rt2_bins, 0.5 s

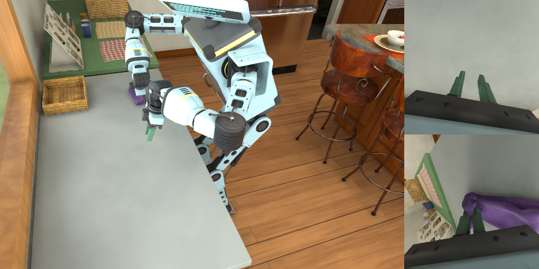R 421 -249 836, 5 -75 -66, -4 66 -75, 8. L 454 265 940, 26 0 -97, 3 100 1, 30. Base. Camera 596 1180 1741, -28 -70 -65, -94 33 5

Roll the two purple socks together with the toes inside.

0 128 130 134 152 131 128 205 128 128 128 128 128 128 186 128 128 128
